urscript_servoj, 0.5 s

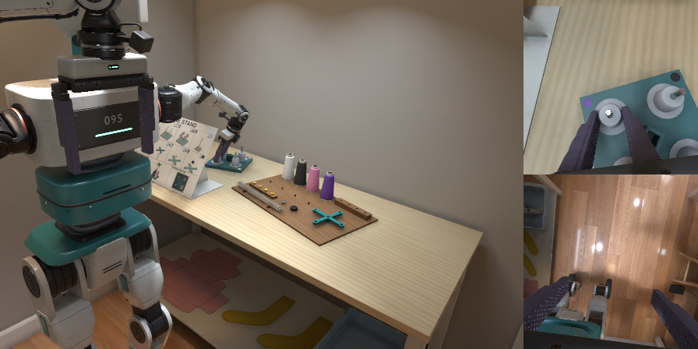R joints 151 28 -122 87 -39 97 -133, 410 -162 458, 0 0 -100, 0 -100 0, 128. L joints 88 122 -135 44 -79 70 -64, -220 753 45, -42 -11 -90, -24 97 0, 35. Torso joints 399. Base. Camera 985 -501 701, -55 74 -39, 78 62 6
servoj([2.6282, 0.4819, -2.1310, 1.5152, -0.6880, 1.6934, -2.3219]) # right
rq_move(0) # right
servoj([1.5429, 2.1283, -2.3492, 0.7607, -1.3751, 1.2287, -1.1121]) # left
rq_move(185) # left
set_torso([0.399])
set_base([0.000, 0.000, 0.0000])

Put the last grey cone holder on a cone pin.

rq_move(140) # left
